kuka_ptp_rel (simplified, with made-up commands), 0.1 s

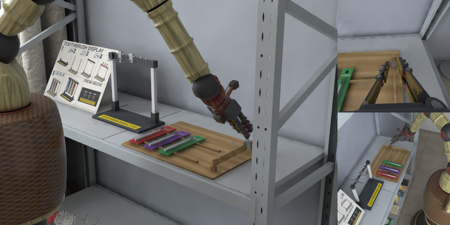R joints 36 41 30 78 -83 -32 -135, 731 -322 109, 70 14 -70, 20 -98 0, 27. Torso joints 255. Base. Camera -355 -1475 707, 53 78 -32, 82 -57 -2

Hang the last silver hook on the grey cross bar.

PTP_REL {A1 0.00, A2 0.23, A3 -0.45, A4 0.30, A5 0.11, A6 -0.01, A7 -0.13}
